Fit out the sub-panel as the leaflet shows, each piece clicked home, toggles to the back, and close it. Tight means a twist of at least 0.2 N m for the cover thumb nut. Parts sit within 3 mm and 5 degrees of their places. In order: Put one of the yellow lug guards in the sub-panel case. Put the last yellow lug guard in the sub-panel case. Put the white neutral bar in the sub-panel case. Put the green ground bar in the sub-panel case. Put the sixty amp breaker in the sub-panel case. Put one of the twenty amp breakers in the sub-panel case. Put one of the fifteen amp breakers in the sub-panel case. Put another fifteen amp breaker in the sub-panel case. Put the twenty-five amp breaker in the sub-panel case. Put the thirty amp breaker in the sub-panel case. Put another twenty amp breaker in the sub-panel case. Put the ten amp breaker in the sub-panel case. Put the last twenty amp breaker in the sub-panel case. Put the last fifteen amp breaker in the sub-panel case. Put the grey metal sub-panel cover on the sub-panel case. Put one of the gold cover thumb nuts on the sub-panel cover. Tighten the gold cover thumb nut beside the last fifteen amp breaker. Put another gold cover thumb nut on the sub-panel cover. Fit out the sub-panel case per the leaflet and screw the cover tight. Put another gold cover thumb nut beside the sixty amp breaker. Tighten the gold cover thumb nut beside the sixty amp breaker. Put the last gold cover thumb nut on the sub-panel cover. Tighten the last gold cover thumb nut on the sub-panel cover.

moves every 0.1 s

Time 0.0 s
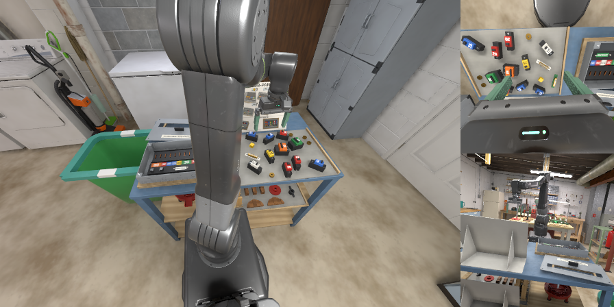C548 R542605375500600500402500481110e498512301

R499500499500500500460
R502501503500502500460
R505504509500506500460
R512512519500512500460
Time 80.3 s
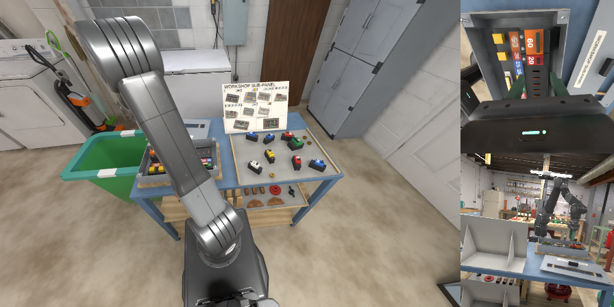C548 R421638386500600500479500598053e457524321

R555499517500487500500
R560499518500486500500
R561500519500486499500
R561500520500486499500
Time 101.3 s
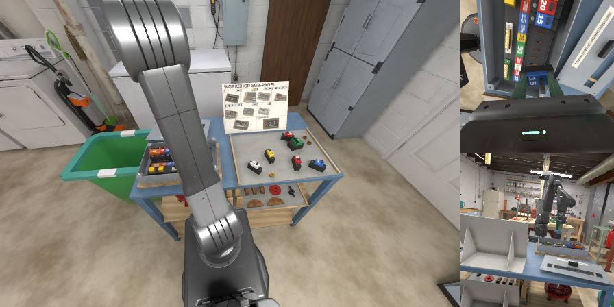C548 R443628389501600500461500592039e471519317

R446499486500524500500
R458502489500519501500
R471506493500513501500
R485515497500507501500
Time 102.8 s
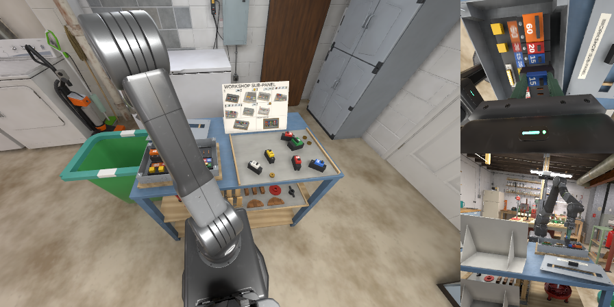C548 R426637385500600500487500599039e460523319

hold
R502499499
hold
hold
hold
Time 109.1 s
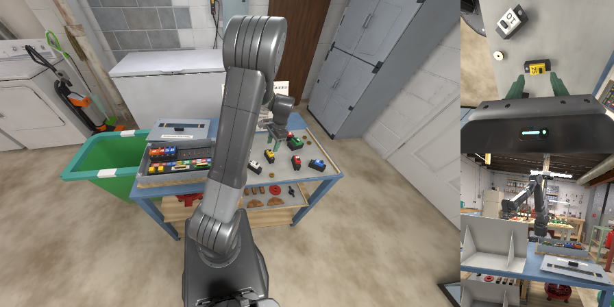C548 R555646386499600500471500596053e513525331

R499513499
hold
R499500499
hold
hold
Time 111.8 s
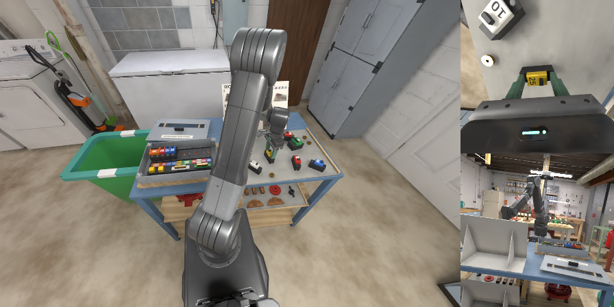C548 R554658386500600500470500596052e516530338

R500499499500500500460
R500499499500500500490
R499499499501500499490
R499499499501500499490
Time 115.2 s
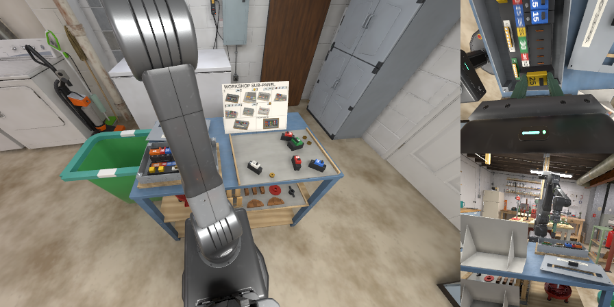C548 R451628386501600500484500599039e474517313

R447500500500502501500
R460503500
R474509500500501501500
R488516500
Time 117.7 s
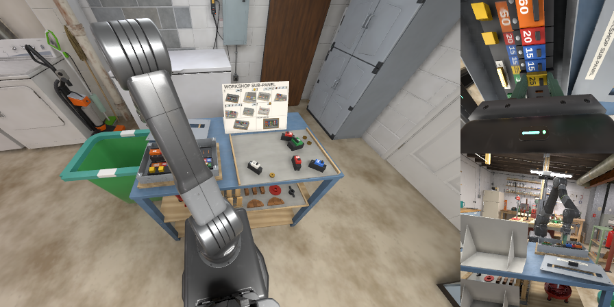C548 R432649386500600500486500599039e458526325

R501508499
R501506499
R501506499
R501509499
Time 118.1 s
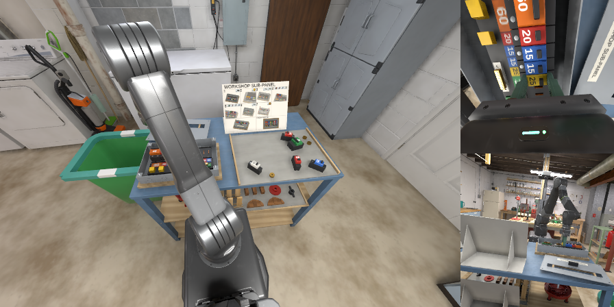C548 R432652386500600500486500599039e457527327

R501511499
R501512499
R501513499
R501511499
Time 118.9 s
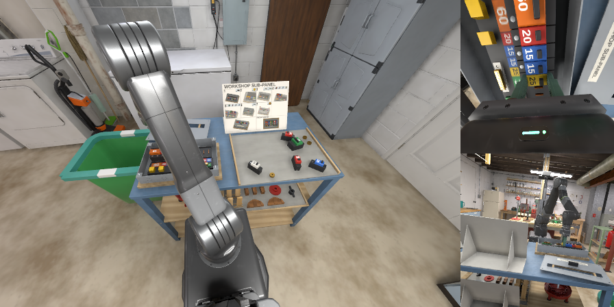C548 R432652386500600500486500599039e457527326

hold
hold
R501498499
R501500499500500499514
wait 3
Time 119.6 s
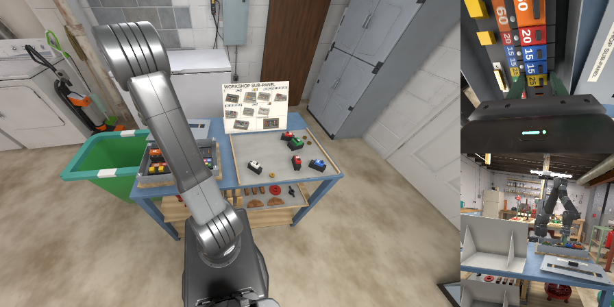C548 R432652386500600500486500599053e457527327

hold
hold
R500493499
R501484499
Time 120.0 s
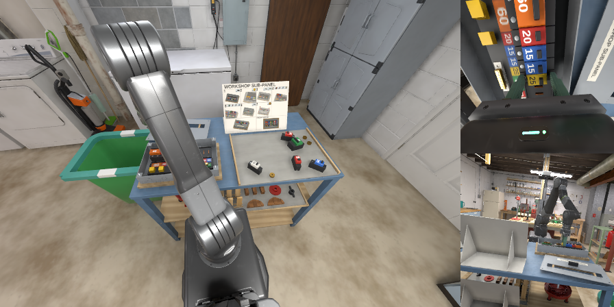C548 R432650386500600500486500599053e457527326

R501474499
R503469500
R510475501500497500500
R521485502500494500500
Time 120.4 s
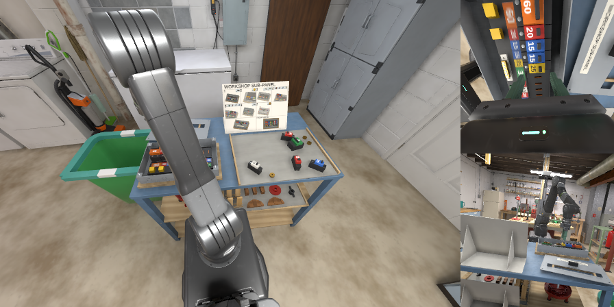C548 R435639387500600500483500599053e462522321

R536493504500489500500
R549498505500485500500
R557499507500483500500
R562500507500481500500
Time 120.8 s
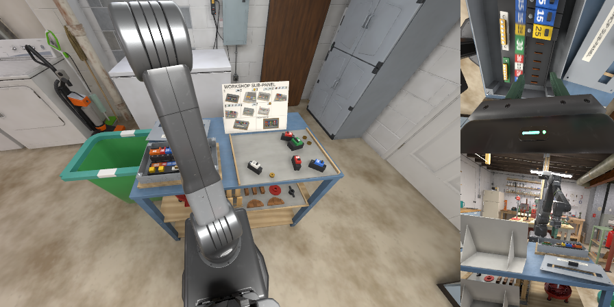C548 R456638390500600500461500592053e471520320

R563500507500480500500
R563499508500481500500
R563499508500481499500
R564500507500480499500
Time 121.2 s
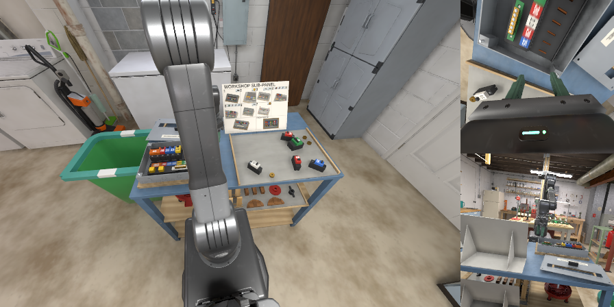C548 R484638394500600500435500576053e481519323

R564500507500480499500
R563500508500481499500
R563499508500481499500
R563499508500480499500
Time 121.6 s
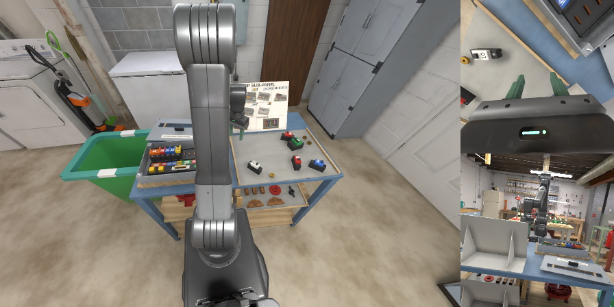C548 R512638397500600500416500554053e492521327

R563500508500480500500
R563500508500481500500
R563500508501481499500
R563499508501480499500
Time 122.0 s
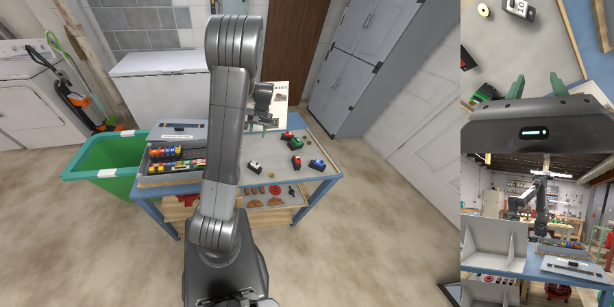C548 R539638401499600500404499527053e504525333

R563499508500480499500
R563500508500481499500
R562500508500481499500
R562499507500480499500
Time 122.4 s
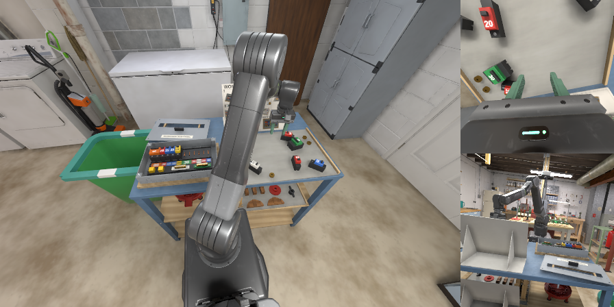C548 R567638406499600500400499497053e517532340

R561499507500480499500
R559500507501481500500
R552502506501484500500
R542506504500487499500
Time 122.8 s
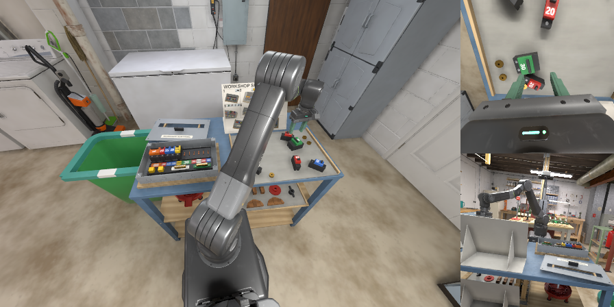C548 R591639409499600500404499471053e532543346

R526515502500492499500
R513523501500496499500
R505522500
R501516500
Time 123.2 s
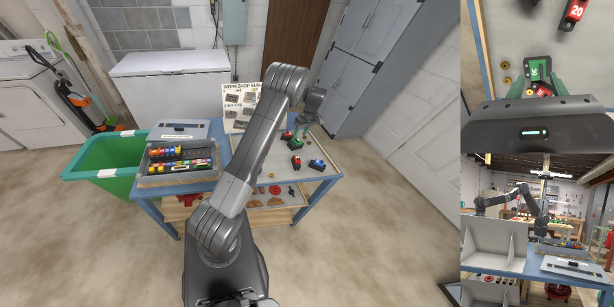C548 R597648410500600499406500465053e537550350

R499508499
R499501499501500500500
hold
hold
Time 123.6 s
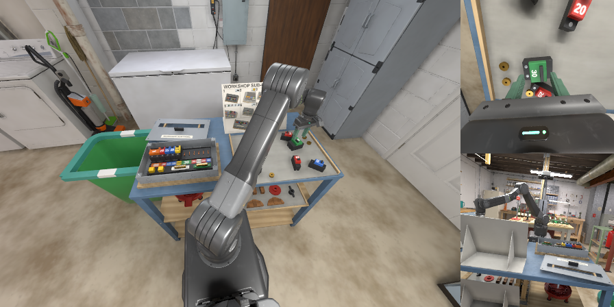C548 R597650410500600500406500465053e538551351

hold
hold
R498499499
R497499499
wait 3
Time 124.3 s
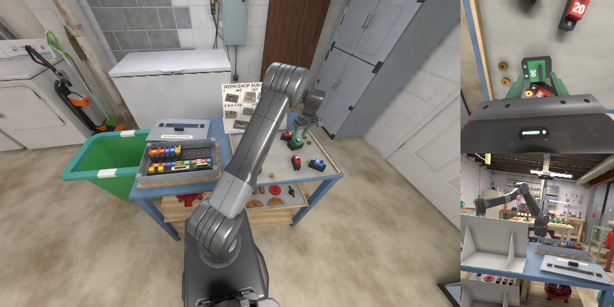C548 R597650410500600500406500465053e538550351

R500505499
R500512498
R499518498
R499519499
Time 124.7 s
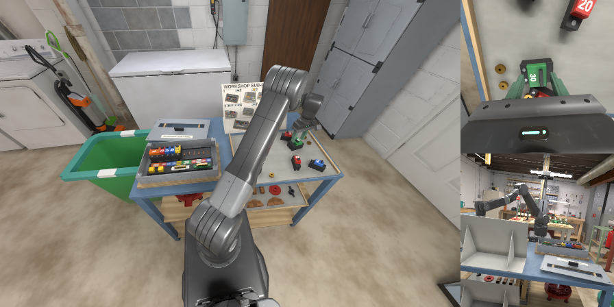C548 R597656410500600500406500465053e539552352

R499512499
R499503499
R499499499
R499499499500500500460
R499499499500500500460
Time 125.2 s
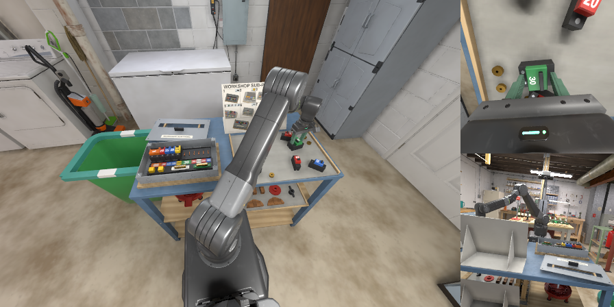C548 R597658410500600500406500465053e539554353

R500499499500500500460
hold
R499499499500500500460
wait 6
R499492499
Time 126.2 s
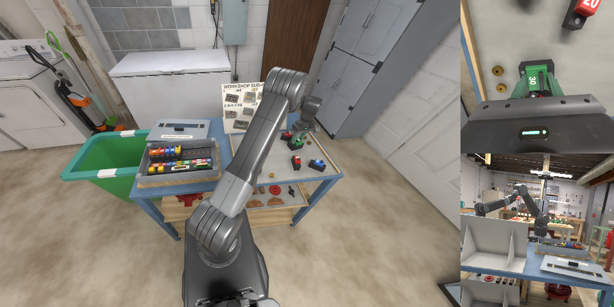C548 R597658410500600500406500465040e539554353

R500484499
R500470499
R500459499
R499454499
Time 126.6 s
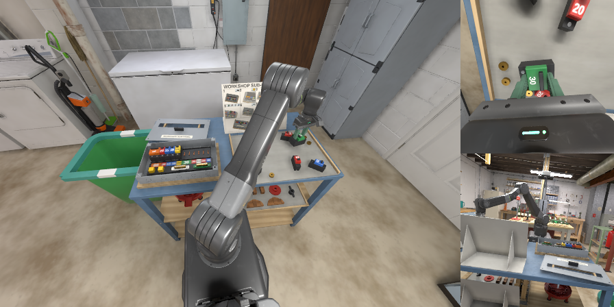C548 R597647410500600500406500465040e537549350

R499455499
R497460499500501500500
R493469498500502500500
R482481496500506500500
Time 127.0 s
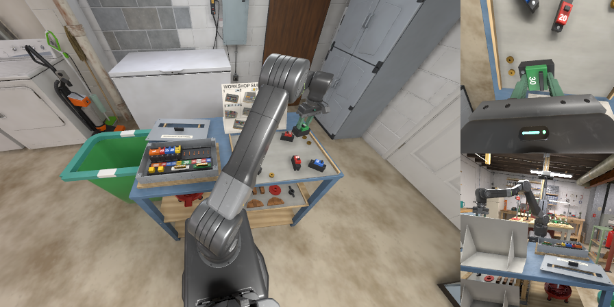C548 R596630410500600500406500466040e534543346

R469491495500510500500
R454496493500515499500
R443498491500518500500
R438498490500520500500
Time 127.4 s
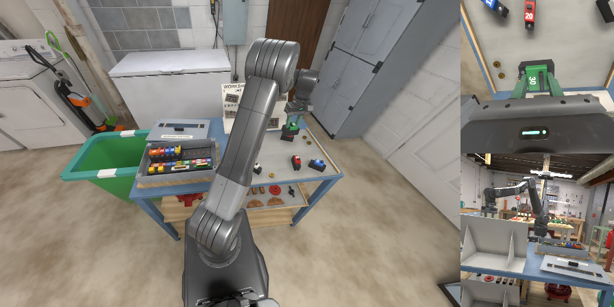C548 R577628407500600500401500487040e523534340

R437498491500521500500
R437498491500520501500
R437498490500520501500
R437498490500521500500
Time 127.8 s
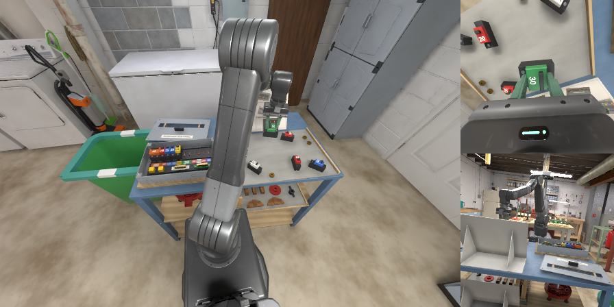C548 R550628403500600500402500518040e508525332

R437498491500521500500
R437499491500521501500
R437499490500521501500
R437498491500520500500
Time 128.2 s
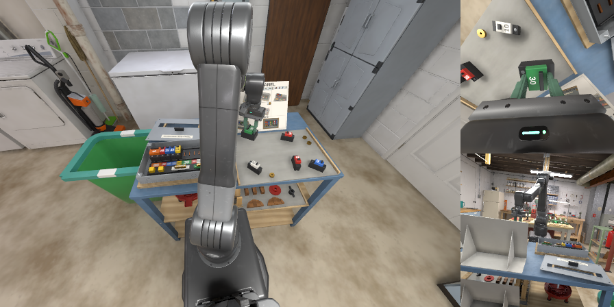C548 R522628399500600500413500549040e497520325

R436498491500520500500
R436498491500521501500
R437498491500521501500
R438499491500521500500
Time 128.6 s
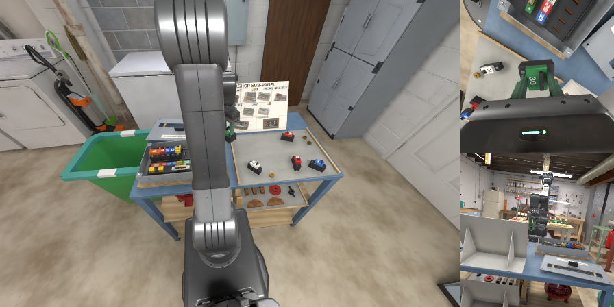C548 R494628395501600500432501574040e487517319

R437499492501521500500
R437499492501521501500
R437498491500521501500
R438498491500520501500
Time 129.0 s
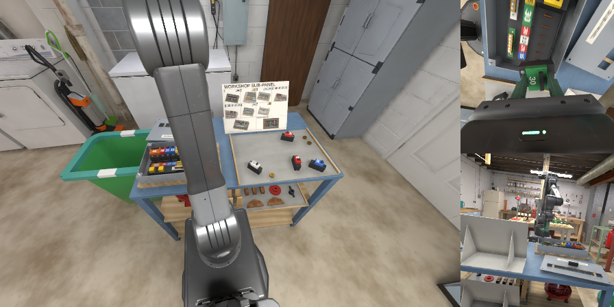C548 R467628391501600500459500591040e478517315

R440499492500519501500
R450500494500517501500
R461502495500513501500
R476510497500508501500
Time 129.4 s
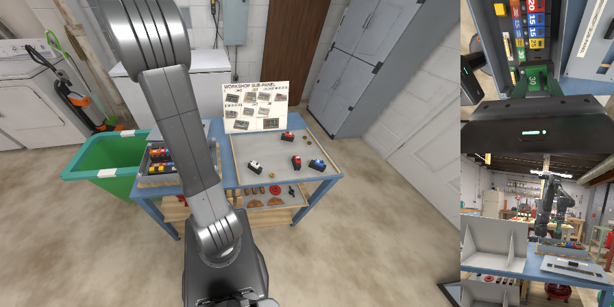C548 R445629387500600500483500599040e471518315

R489518499500504500500
R497518500
R500512499
R501505499
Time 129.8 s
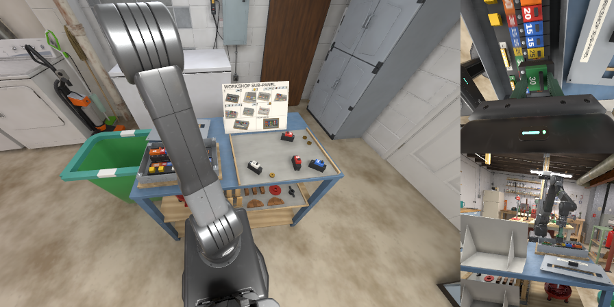C548 R442636387500600500487500599040e467520319

hold
hold
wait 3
R502499499
hold
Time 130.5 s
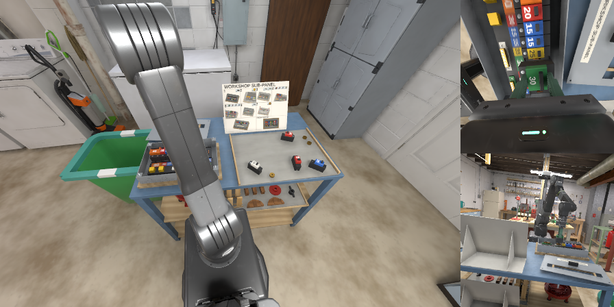C548 R442637387500600500487500599040e467521319

R502499499
hold
hold
R500505500
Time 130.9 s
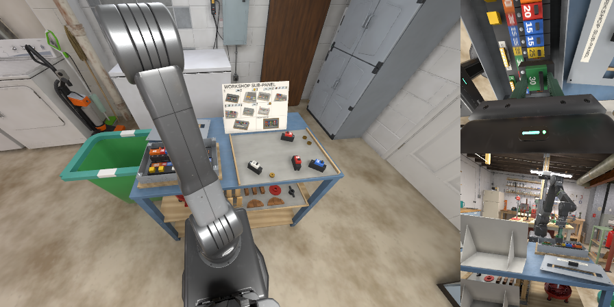C548 R442637387500600500487500599040e467520319

R500512500
R499520500
R499523499
R499521499
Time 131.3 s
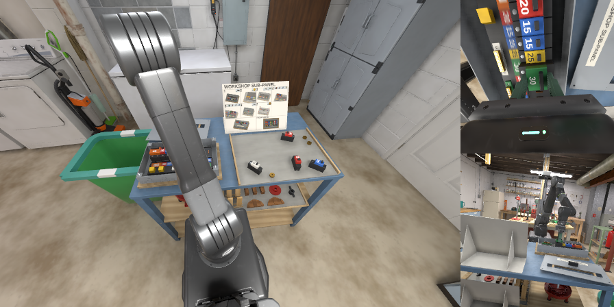C548 R442647387500600500487500599040e464523324

R500515499
R501511498
R501508498
R500507499
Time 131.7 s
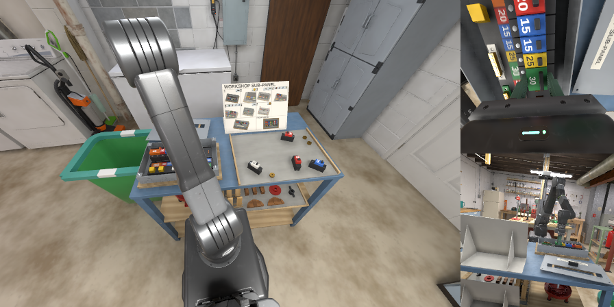C548 R442652387500600500487500599040e462525327

R501506500
R501508500
R501511500
R501512499
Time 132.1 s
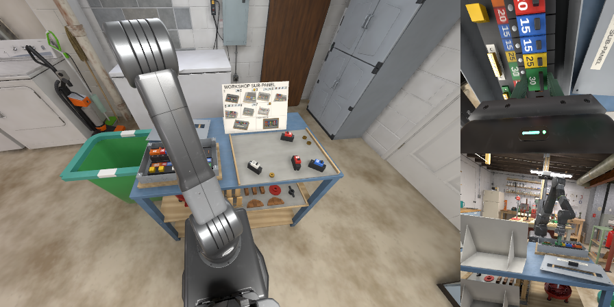C548 R441652388500600500487500599040e461526328

R500512499
R500511499
R501508499
R501503500
R501497499
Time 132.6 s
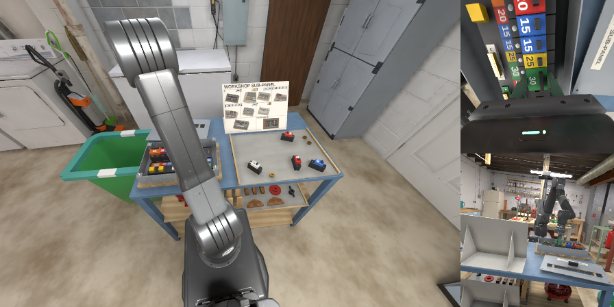C548 R441652388500600500487500599040e462526327

R501496499
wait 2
R500497500
R500499500500500500514
hold
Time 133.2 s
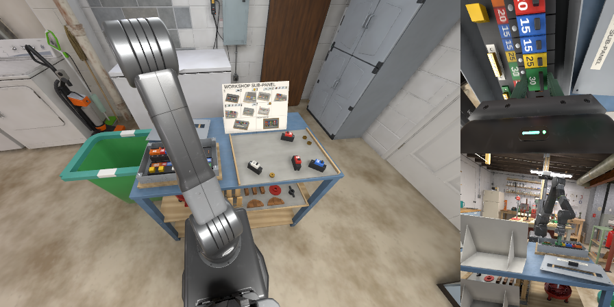C548 R441652387500600500487500599040e462526327

hold
R501500500
R501500499
hold
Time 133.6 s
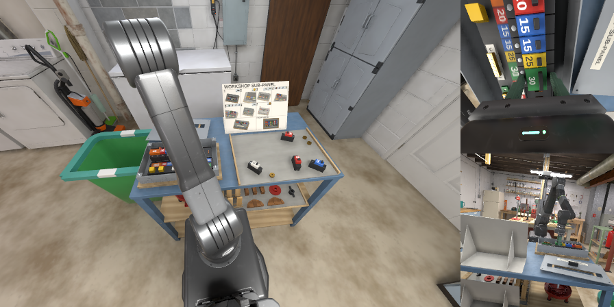C548 R442652387500600500487500599054e462526327

hold
hold
R500492499
R500484499
R501475499
